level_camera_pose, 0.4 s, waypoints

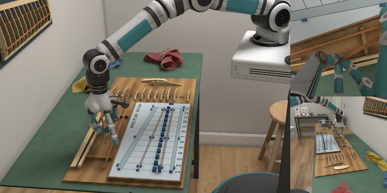R -180 757 1241, 0 100 0, -99 0 -15, 5, tips 0 -9 146, 104 -33 136, 7 9 147, -7 9 147, -100 -33 140. Base. Camera 840, -2 46 89, 100 5 0
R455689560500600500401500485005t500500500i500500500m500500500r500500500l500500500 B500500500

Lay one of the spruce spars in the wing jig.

R465689567500600500418500443000t500507496m497495497r503496497l498499499
